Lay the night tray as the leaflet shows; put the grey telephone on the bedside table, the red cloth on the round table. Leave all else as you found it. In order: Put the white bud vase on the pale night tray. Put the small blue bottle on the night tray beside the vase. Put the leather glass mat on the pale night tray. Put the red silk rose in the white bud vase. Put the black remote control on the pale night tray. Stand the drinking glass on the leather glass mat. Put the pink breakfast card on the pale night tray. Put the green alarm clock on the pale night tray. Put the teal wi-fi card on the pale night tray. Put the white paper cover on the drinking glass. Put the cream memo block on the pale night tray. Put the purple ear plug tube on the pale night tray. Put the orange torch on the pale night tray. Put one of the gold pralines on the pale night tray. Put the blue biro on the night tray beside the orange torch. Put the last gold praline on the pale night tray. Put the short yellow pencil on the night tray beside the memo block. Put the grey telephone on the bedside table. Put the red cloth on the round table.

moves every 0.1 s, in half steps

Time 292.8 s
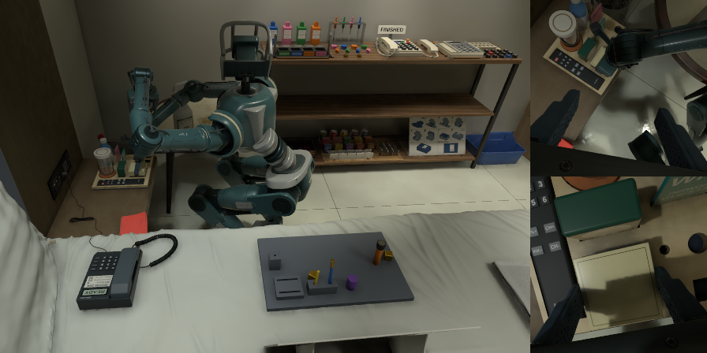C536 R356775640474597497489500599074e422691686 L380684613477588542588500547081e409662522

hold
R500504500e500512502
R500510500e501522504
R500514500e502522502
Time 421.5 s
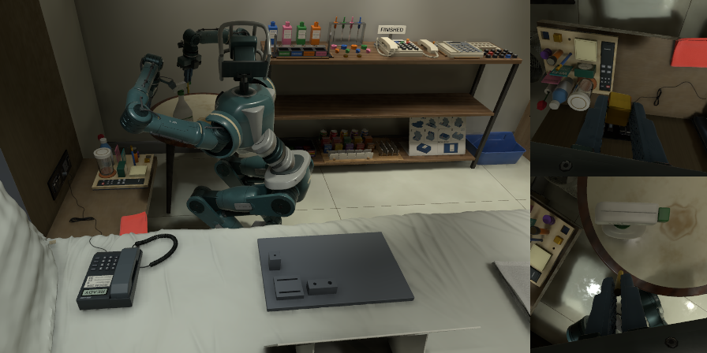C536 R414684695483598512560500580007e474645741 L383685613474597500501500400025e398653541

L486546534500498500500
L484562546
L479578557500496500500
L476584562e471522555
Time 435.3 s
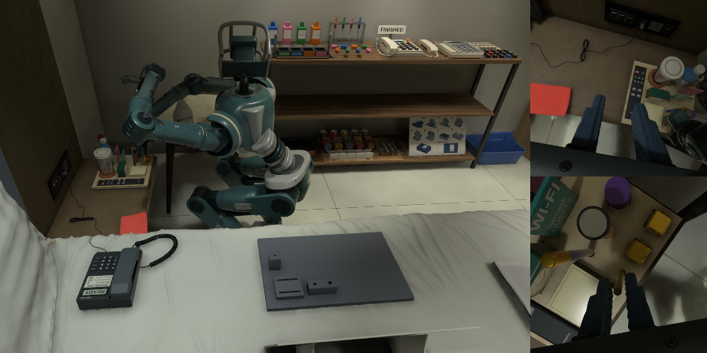C536 R361767655485598514562499578015e421686694 L370683599444582492485500599030e402655531

R501486496
R503478497e498482498
R505472495e500478500
R506462493e502474502
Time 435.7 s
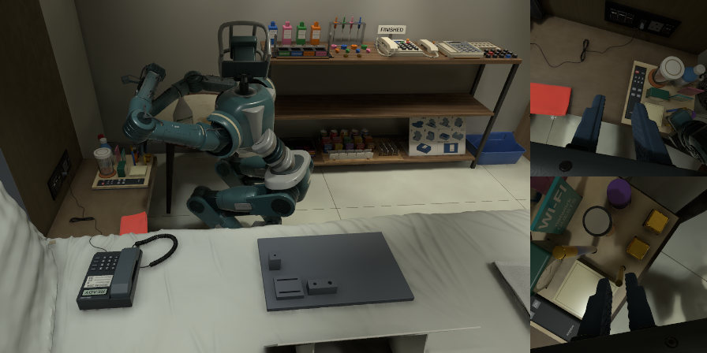C536 R361762654485598514562499579016e421683695 L370683599444582492485500599030e402655531

R509452496e504470509
R514436501e510456519
R521424509e514450528
R528416514496506499500e519448537
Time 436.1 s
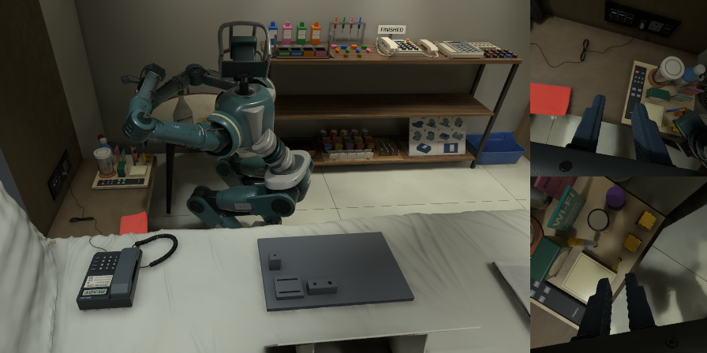C536 R364751654485598514562499578016e423674698 L370683599444582492485500599030e402655531

R535416520493516496500e522448540
R538424523490528492500e524458540
R540430525486536489500e526464541
R541440526482544488500e527470543
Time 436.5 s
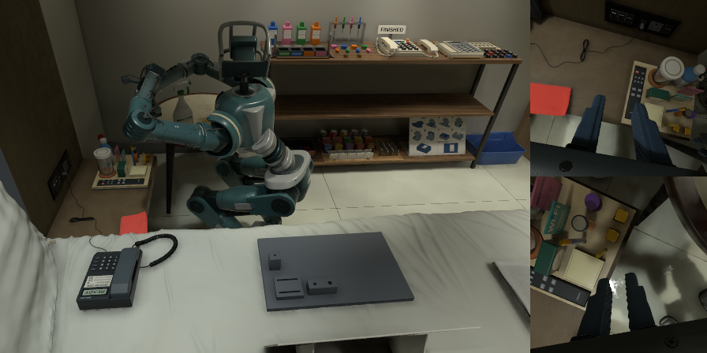C536 R372732659491599508575501566016e428664707 L370683599444582492485500599030e402655531

R543444526480550487500
R545446526480552489500
R545446528477552491500
R543448528477552493500
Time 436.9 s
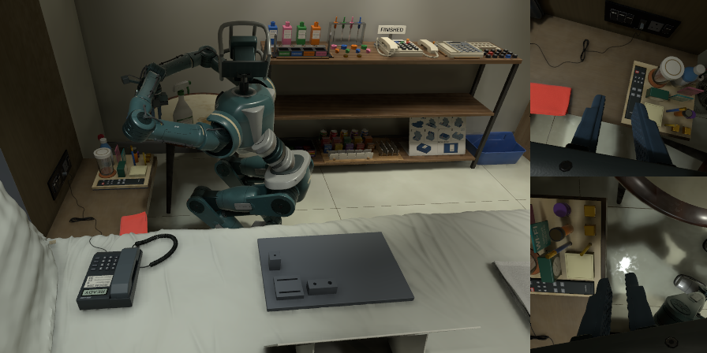C536 R381720665499600495594502533016e436660719 L370683599444582492485500599030e402655531

R541448527477552495500e553480559
R541446526476552497500e559480558
R541444527476552499500e565484557
R539446527475550501500e570490556
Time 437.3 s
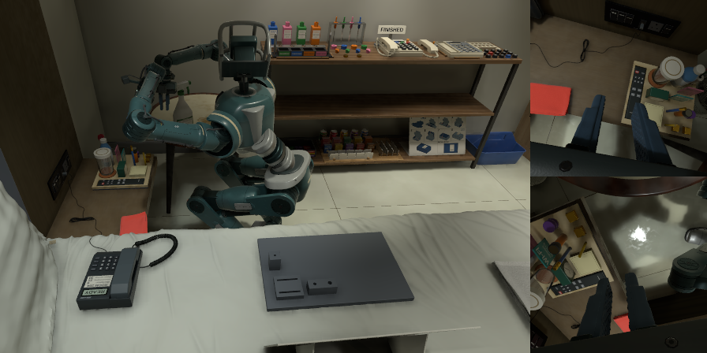C536 R390709671496598478600502494016e449656732 L370683599444582492485500599030e402655531

R537446527477550503500e574490553
R537446529478552505500e579492550
R538444531478552507500e584494545
R536444531479552510500
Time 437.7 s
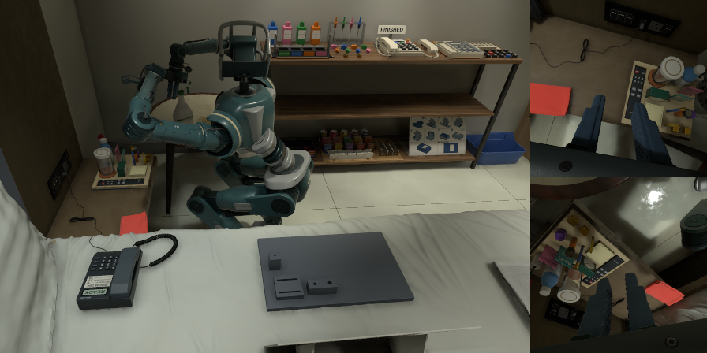C536 R398697677481592466590502457016e466654743 L370683599444582492485500599030e402655531

R534446530479550512500
R532448530481546512500
R529454527483542511500
R520466521488532508500
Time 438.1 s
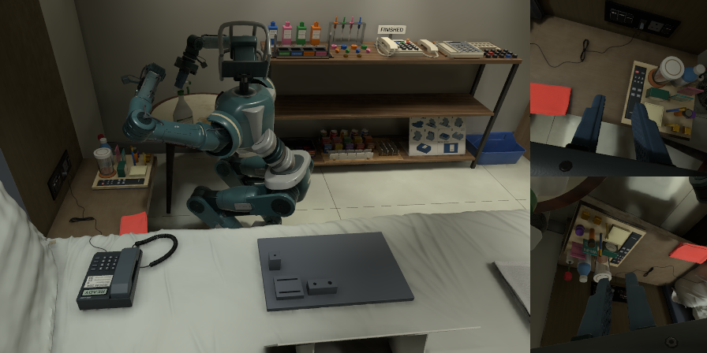C536 R405686683461585464569501428016e483656749 L370683599444582492485500599030e402655531

R513478513493520505500
R507490506496510501500
hold
hold
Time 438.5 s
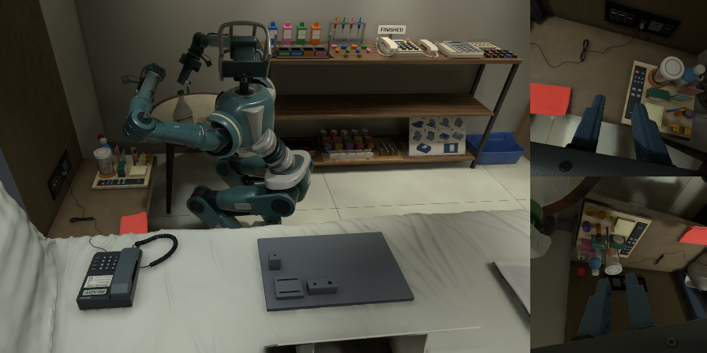C536 R407683685456583465562500421016e487656751 L370683599444582492485500599030e402655531

hold
hold
B500500504
B501501515
B501503532
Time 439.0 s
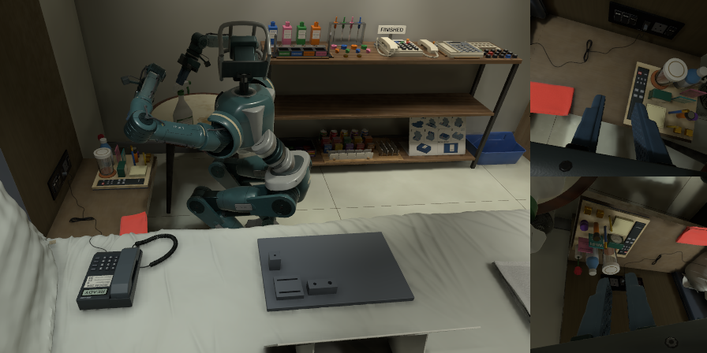C536 R406683683457583464563500423016e484656750 L370683597444582491484500599030e404655529

B501505547
B502506559
B502506567
B502506570
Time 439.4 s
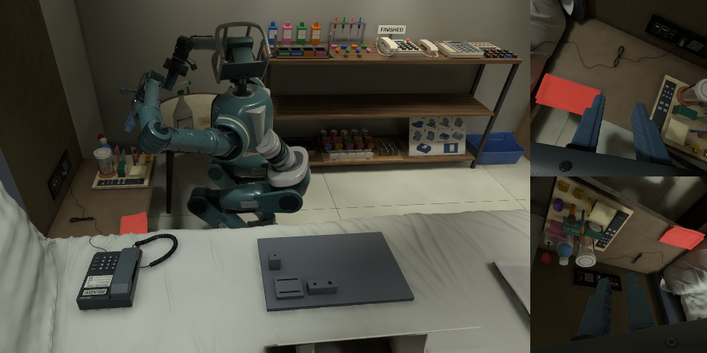C536 R394683663465583457577500436016e462656746 L376683572447582480465500594030e419655514

B502506569
B502506563
B502505553
B501503539
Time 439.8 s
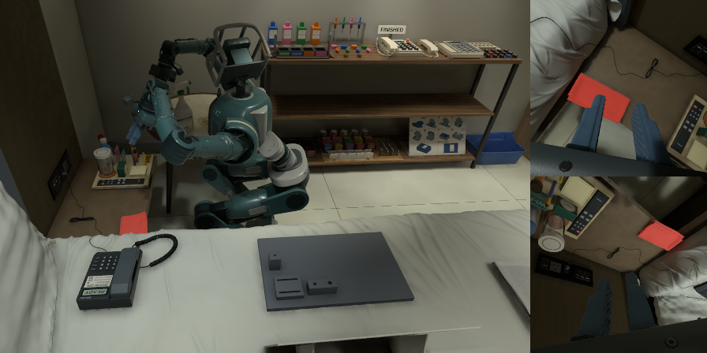C536 R387683644473583451587500451016e437656736 L385683551451582471449500586030e439655500

R500500502 B501502523
B500501510
B501501512
B502501526
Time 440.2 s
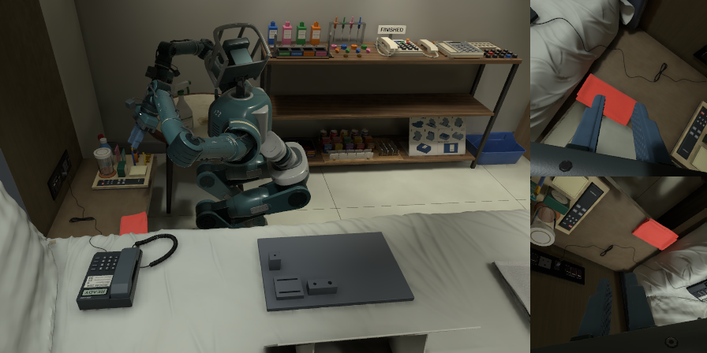C536 R385683639475583450589500455016e431656732 L388683546453582469445500584030e445655497

B503502544
B504503557
B505504565
B505504570
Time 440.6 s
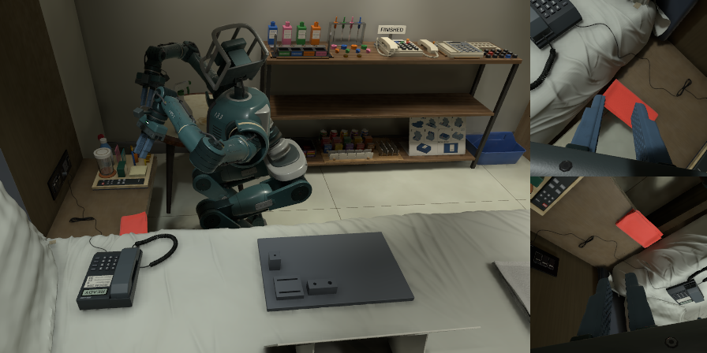C536 R381683619484583446596500471016e412656721 L400683528459582461431500573030e462655491

B505504570
B504504565
B504503556
B503502543
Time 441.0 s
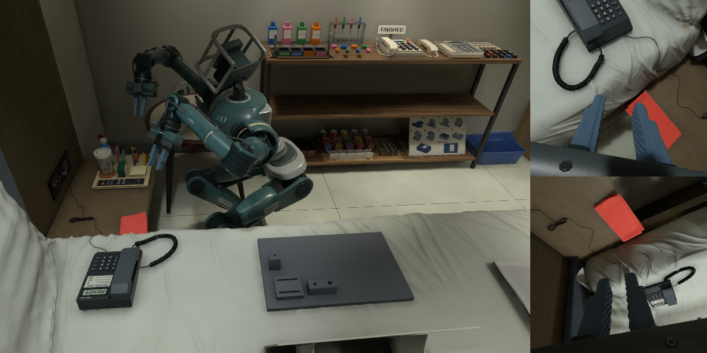C536 R381683598494583444599500489016e392656703 L416683512466582454419500559030e485655487

B502501528
B501501513
B501500510
B502500521
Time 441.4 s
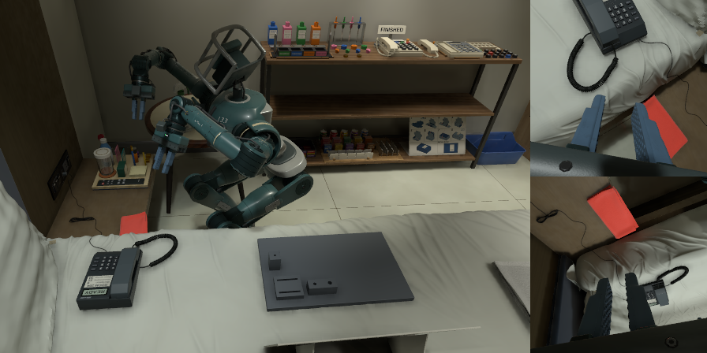C536 R381683593497583444600500493016e386656696 L420683508469582453417500555030e493655486

B503500539
B505501554
B506501564
B506501569
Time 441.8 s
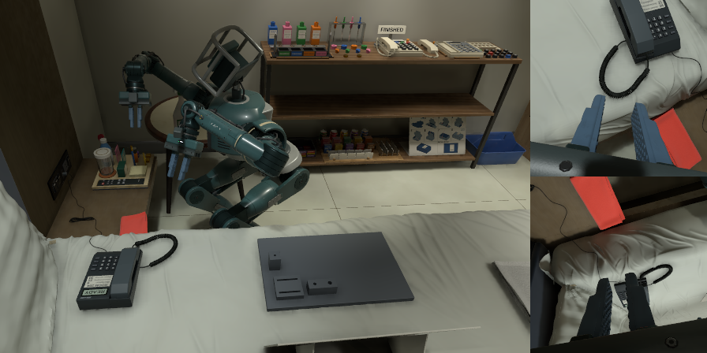C536 R385683574506583444599500511016e374656680 L437683498477582448409500540030e509655488

B506500570
B506500567
B505500559
B504501548
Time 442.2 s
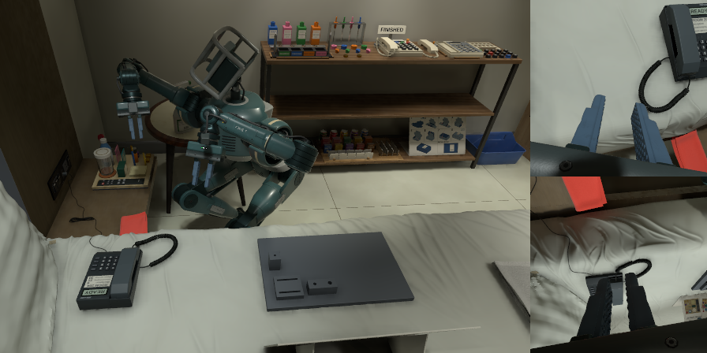C536 R392683555517583447596500529016e361656656 L458683490487582445403500523030e531655494

B503500533
B501500516
B501500509
B501499517
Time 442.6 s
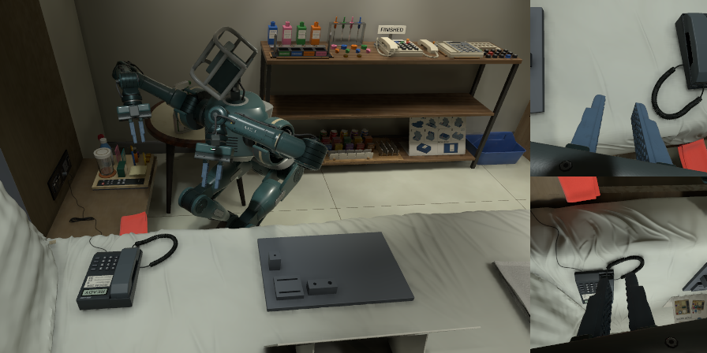C536 R394683550519583448594500534016e357656647 L464683488490582444401500517030e539655497

B503498534
B504498550
B505498562
B505497568
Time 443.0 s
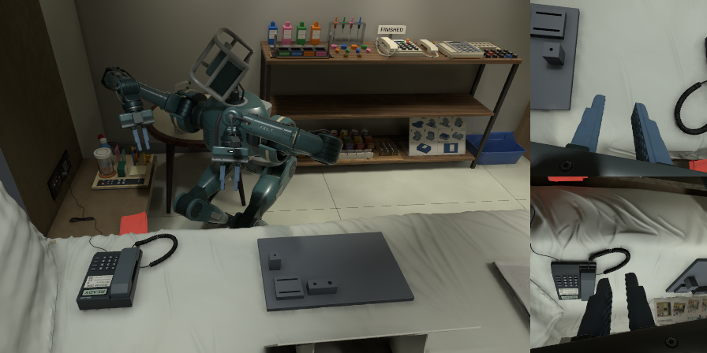C536 R403683536527583451588500548016e352656629 L481683486499582443400500502030e552655505

B505497570
B505497568
B505497561
B504498551
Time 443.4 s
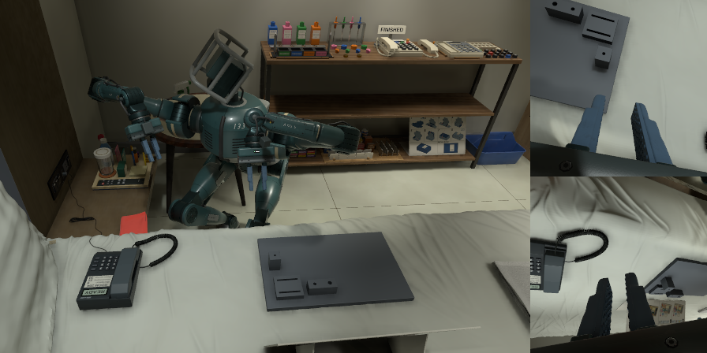C536 R416683522536583457577500564016e348656602 L502683487510582444402500482030e569655520

B503499537
B502499520
B502497506
B505491499
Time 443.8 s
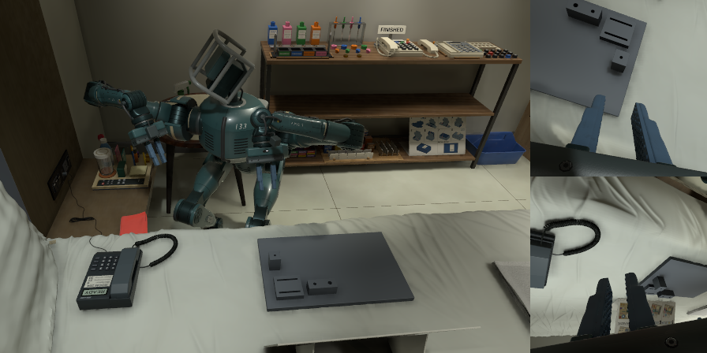C536 R420683518538583459573500568016e348656592 L508683488513582445403500477030e574655526

B510484498
B513481500
B511483500
B506491500
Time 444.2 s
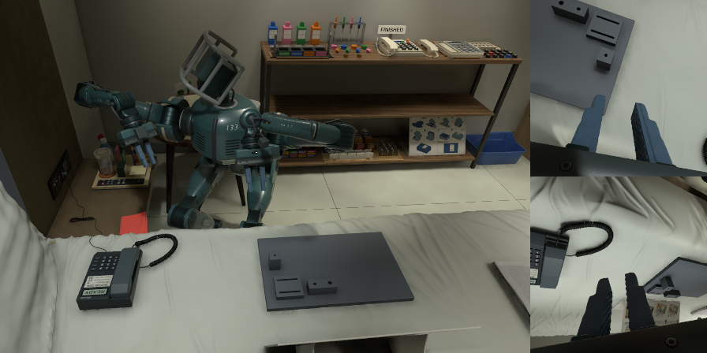C536 R412683515538583459573500568016e340656590 L500683486513582445403500477030e566655523

hold
hold
hold
hold
hold
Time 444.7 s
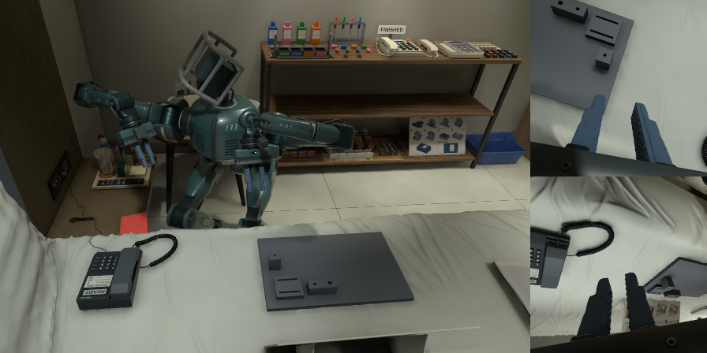C536 R411683515538583459573500568016e339656590 L499683485513582445403500477030e565655523

R494506489500502500484 L487504493500500502540
R486512472500506500500 L472508486499500504540
R474520451500512498500 L452516475498502508540
R465526437500516498500 L434520467497504512540
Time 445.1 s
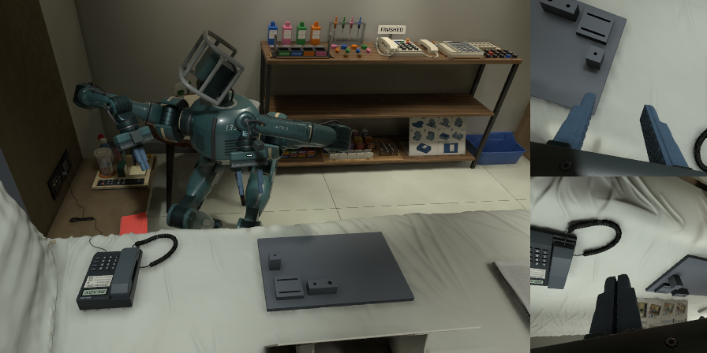C536 R408685510537583458576499565000e339657587 L494684483510582444403497478054e561654520

R458534423500518498500e506504471 L419524460497504514540
R453538414500520500500e510502465 L411524456497502516540
R452538412500520500500e513504460 L407526455496502518538
R450538409500520498500e514508456 L407526455496504518500
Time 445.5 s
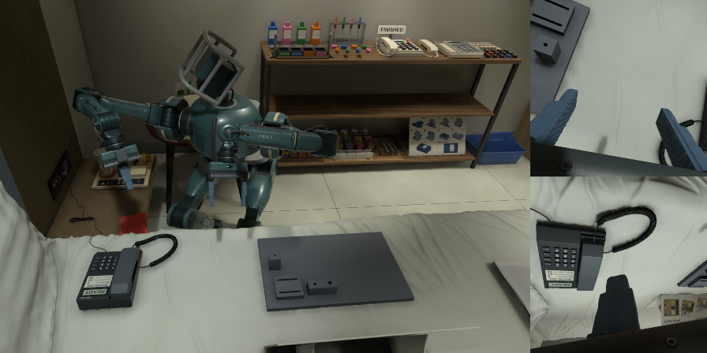C536 R400692494532583454583498555000e341658580 L478689474502582443403488479085e549655513

R450536409500522498500e516508454 L407526455496504518500
R452536412500522500500e519510453 L408526453496504518500
R452538412500522500500e523510450 L408526453496504518500
R452538412498520498500e526512446 L408526453496504518500
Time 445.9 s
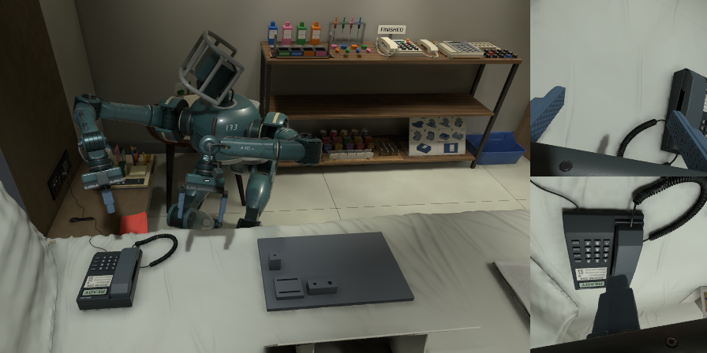C536 R390700475525583450591497541000e346660569 L458695464490580441405475482110e536659507

R452536412498520498500 L407524455497504516500
R450536411500522500500 L407524455497504516500
R452536412500522500500 L407524455494504517500e433524487
R454536412498520498500 L408526453494504517500e432526491
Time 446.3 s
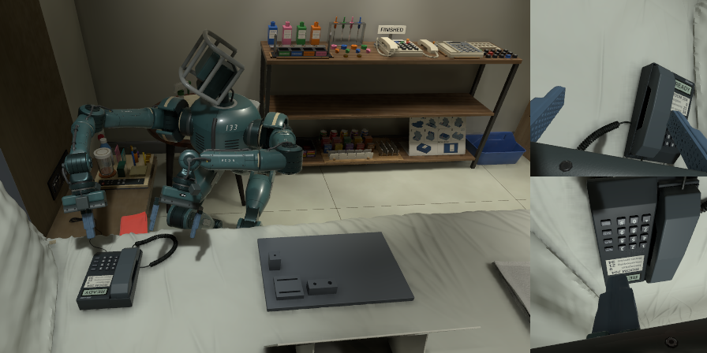C536 R378710454517583447597496525000e353665556 L436701453479576439408463486110e521664503

R455534416498520498500 L408524453496504518500e428528494
R461530426500518500500 L410524454496502518500e427534498
R471520445500514500500 L415520457497502516500e427530505
R483514466498508500500 L424518463497504514500
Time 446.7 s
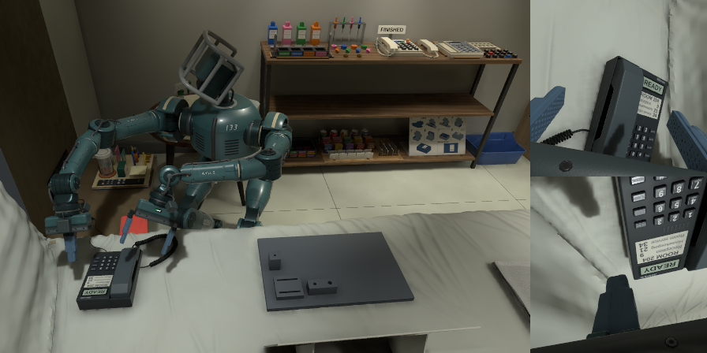C536 R370716439512583446599495513000e365672544 L418706443469572438413452488110e505670502

R491506484498504500500 L443512471495502511500
L464508480496502507500
L482502490
R500498500 L495500497500500502500
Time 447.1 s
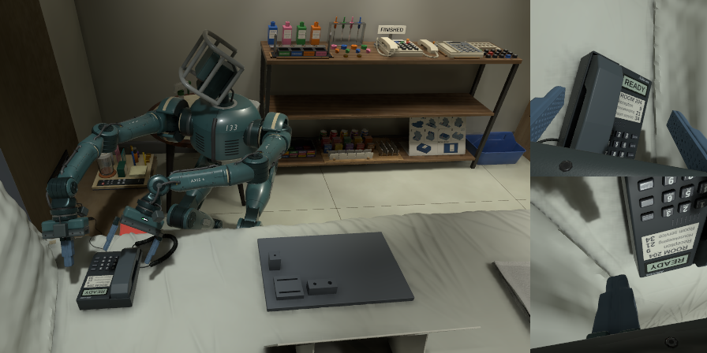C536 R369717437511583445599495511000e367674542 L409708439464569437415448490110e497674504

hold
hold
R503510505 L494510501
R506522510 L486520499
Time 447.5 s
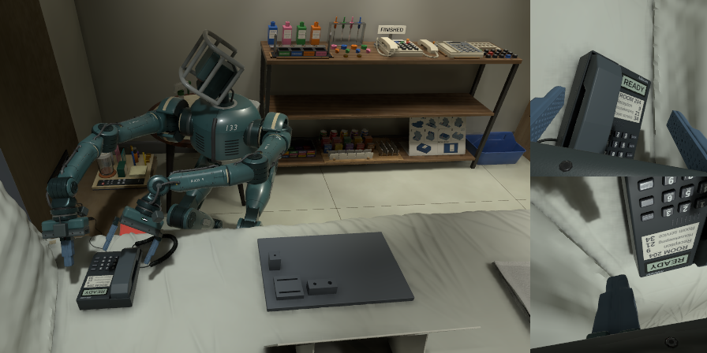C536 R369718437511583445599495511000e367674542 L409709439464569437416447490110e497675504

R507536514 L478532499
R509544516500502500500 L478538499
R510546510 L484542500
R507544506 L492542498
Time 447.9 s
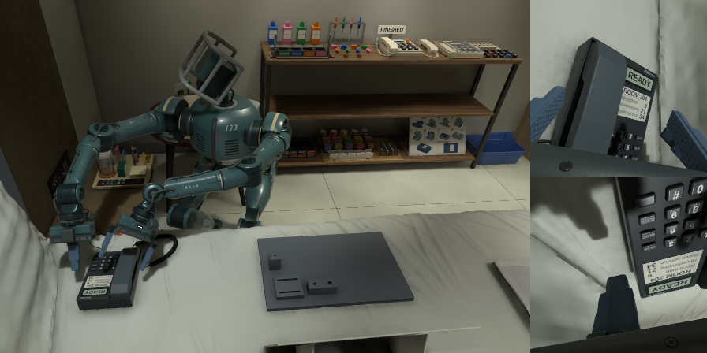C536 R371726440510583445599495510000e362676545 L404717439464569437416447490110e492679505

R504540501e500510498 L494536499
R504532501 L496532499
R504520499 L498522500
R502514500 L498514500
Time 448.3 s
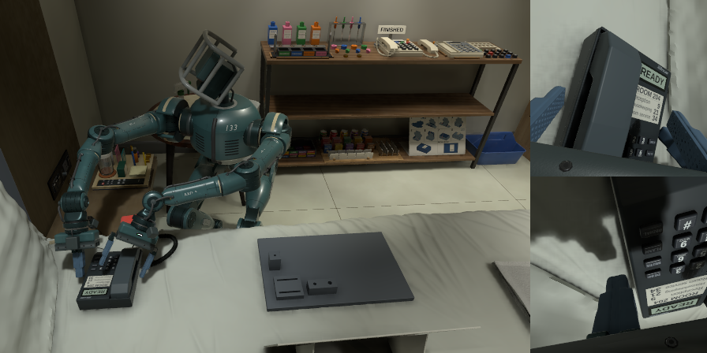C536 R372733440510583445599495510000e362678545 L403724438464569437416447490110e491683505

hold
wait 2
R500500500
hold
R506500501 L494500499
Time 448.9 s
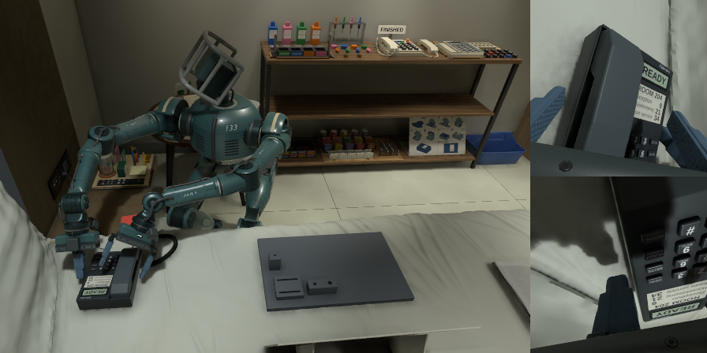C536 R372734440510583445599495510000e362678545 L403724438464569437416447490110e491683505

R512500501 L488500499
R516500501 L484500500
R518500502 L484500499
R520500502 L480500498
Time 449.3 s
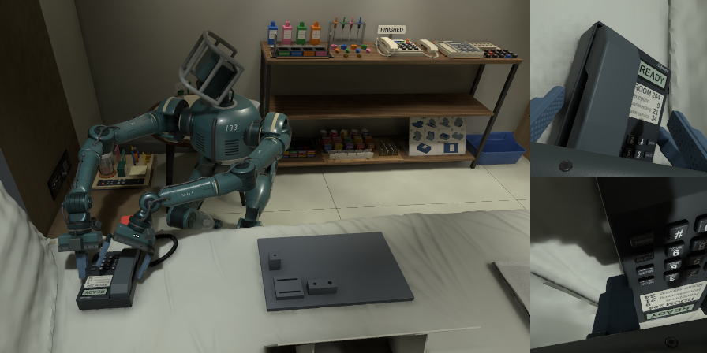C536 R374734440509583445599496510000e362677545 L401724438466569437415448489110e487684506

R524500501 L477498501
R527496500 L477494503
R527492500 L478490505e493492505
R528484504 L479480512
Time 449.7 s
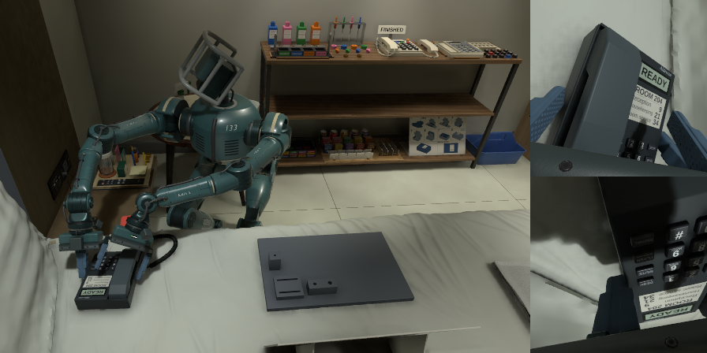C536 R374734441507583445600497508000e362677545 L401725437468570437414450488110e485684508

R528474510 L482470518
R530468521 L483462529
R534464532 L487458540
R535464547 L488458555
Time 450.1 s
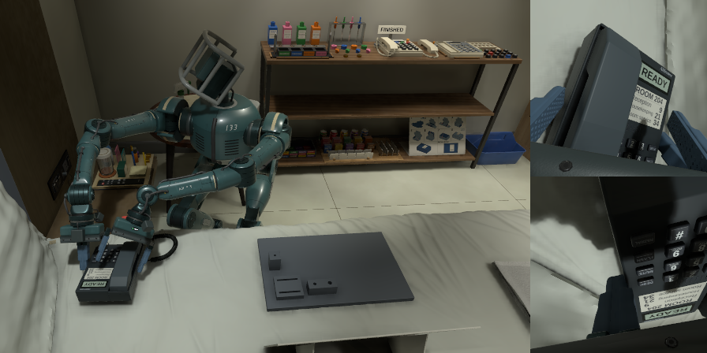C536 R375728445507583445600497508000e359672549 L402719441468570436414451489110e488679506

R539468558e468462544 L491462568
R540474570e466460550 L495468581
R542478579 L497472587e534470493
R543482585 L498476592e529468496
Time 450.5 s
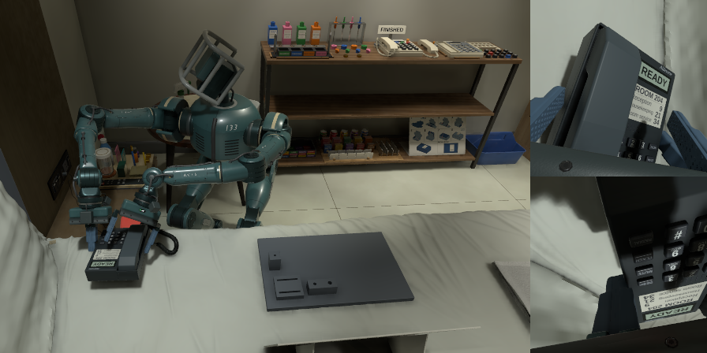C536 R378723459507583445600497508000e351664560 L404714456468570436414450489110e496673504

R544484588 L500478594
R544484589 L501480597
R543486591 L499480596
R541486591 L500478594e507480504
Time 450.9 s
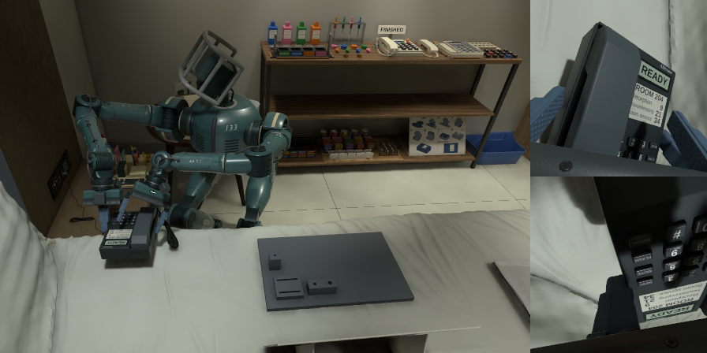C536 R382720478507583445600497508000e343661573 L408711474468570437414451489110e500668504

R542486589e476496560 L500478594e503478505
R539488584e480498555 L499480588e499482506
R537490574e483502549 L497482577e497486505
R533492556 L493486558
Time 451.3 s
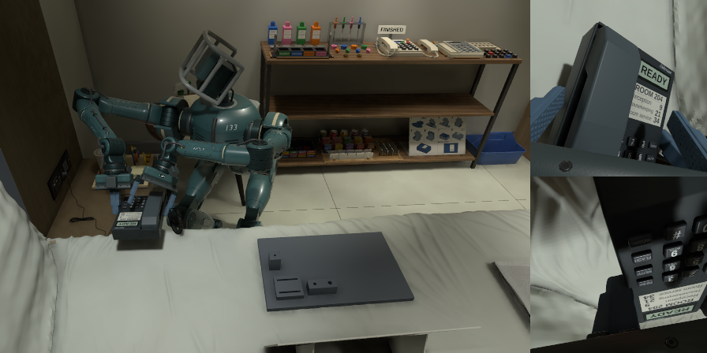C536 R385717495507583445600497508000e339661586 L411708492468570437414451489110e501663505

R530494539 L489488539
R526496522 L485488521
hold
hold
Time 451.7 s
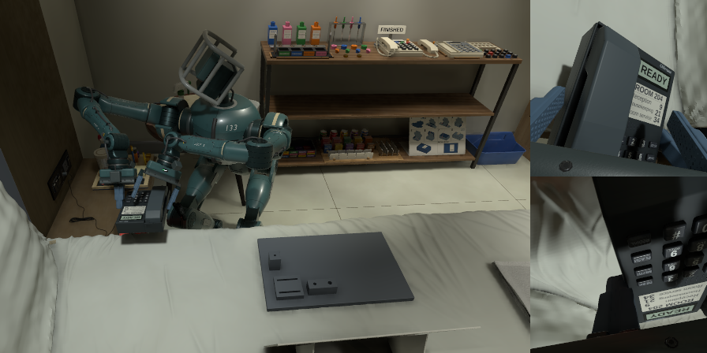C536 R386717500507583445600497508000e337662589 L412708497468571437413451489110e500662506

hold
hold
hold
hold
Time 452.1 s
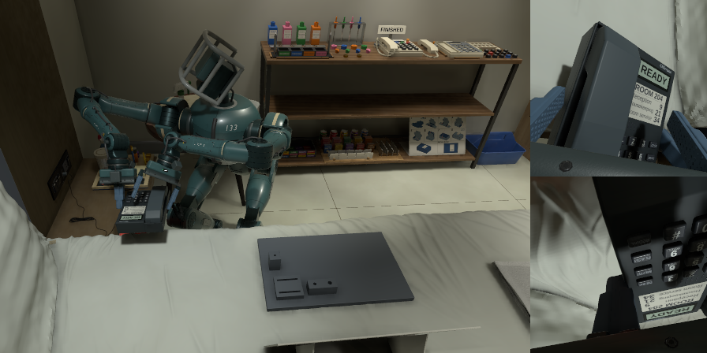C536 R386717500507583445600497508000e337662589 L412708497468571437413451489110e500662506

hold
hold
hold
hold
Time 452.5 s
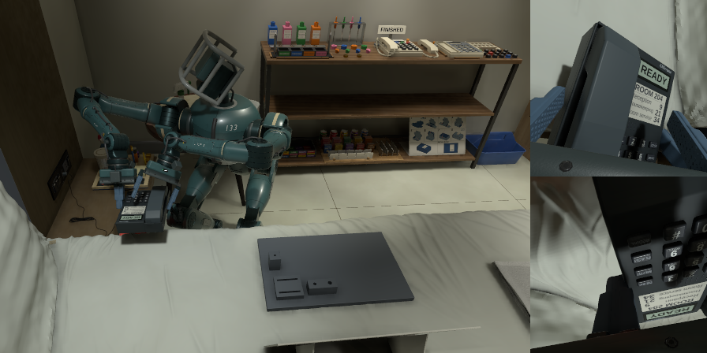C536 R386717500507583445600497508000e337662589 L412708497468571437413451489110e500662506

hold
hold
hold
hold
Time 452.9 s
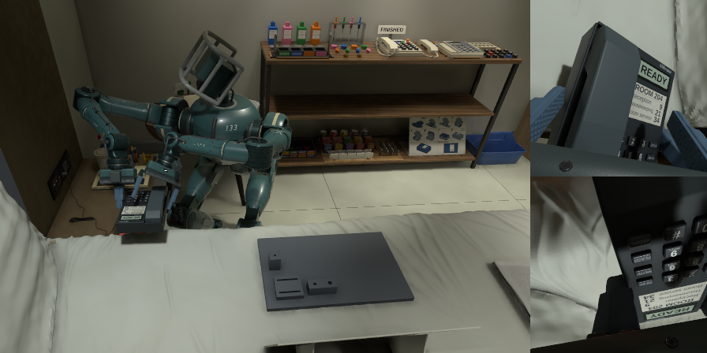C536 R386717500507583445600497508000e337662589 L412708497468571437413451489110e500662506

hold
hold
hold
R522498501
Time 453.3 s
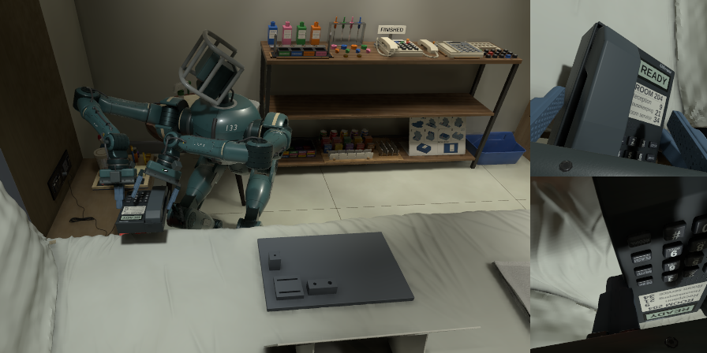C536 R386717500507583445600497508000e337662589 L412708497468571437413451489110e500662506

R523498499 L484492500 B500500499
R525498497 L484492499 B499500497
R526498495499492494500 L486492497497502512500 B499501495
R528498494 L489490495497500512500 B498501494
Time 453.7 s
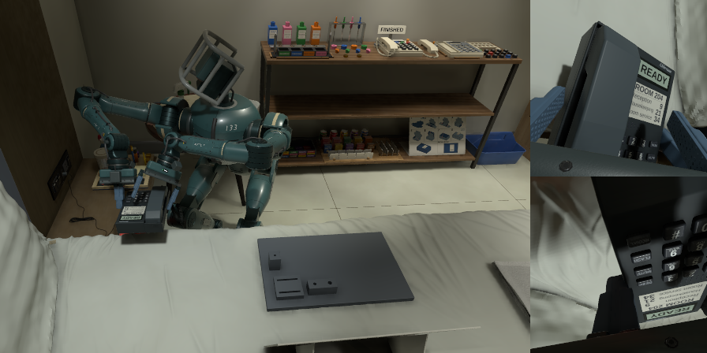C536 R386717499507583445600497508000e338661590 L412708497468571437413451489110e500663506

R528498492499492496500 L490490492 B498501493
R531498490501492496500 L490490492500500510500 B498501492
R532498486501490494500 L492492490500498510500 B498501491
R534498485499490494500 L494492489499498512500 B497502490
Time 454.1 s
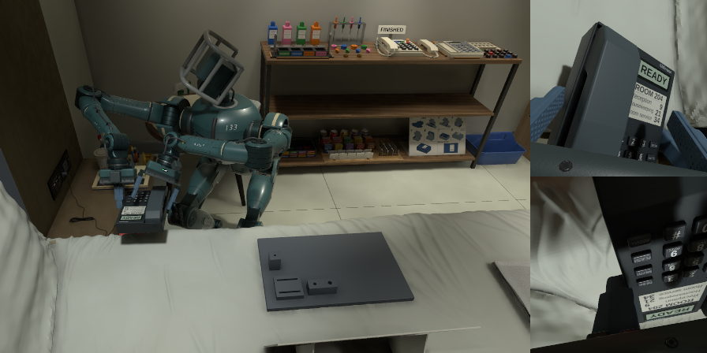C536 R386717499507583445600497508000e339660590 L412708497469571437413452489110e500663505

R534498483499490496500 L495492487499498512500 B496502488
R537498481499490496500 L497492485499498512500 B496502486
R537498480499488494500 L497492485497498512500 B496502485
R540496476499488494500 L500492484497498512500 B496502485
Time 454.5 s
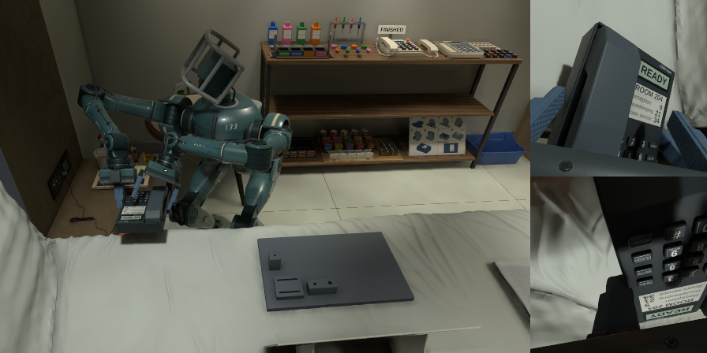C536 R386717500507583445600497508000e342660592 L412708497468571437413451489110e499663505

R541496474499488496500 L502490482499496512500 B496502484
R541498474501488496500e516488467 L502490480500496510500e515498495 B496502482
R541498472499486496500e516488465 L503492478500496510500e515496497 B495503481
R543498471499486496500 L505490477497494512500 B495503480
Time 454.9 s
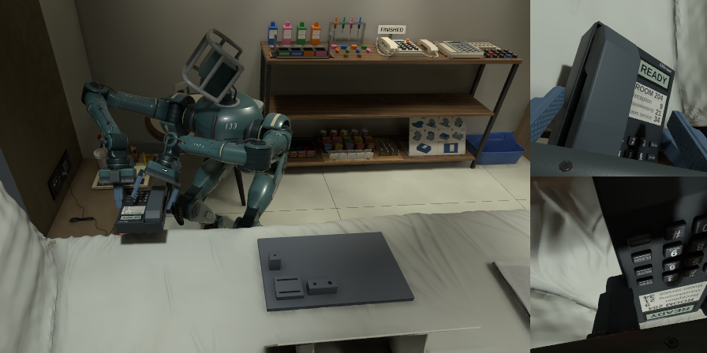C536 R386717499507583445600497508000e345657594 L412708497468571437413451489110e499662504

R545498471501486496500 L505492477497494512500 B494503480
R546498469499488494500 L506492475498494510500 B494503479
R548496468499486494500 L508490473500494510500 B494503478
R549498466499486496500 L508490473500494510500 B494503477
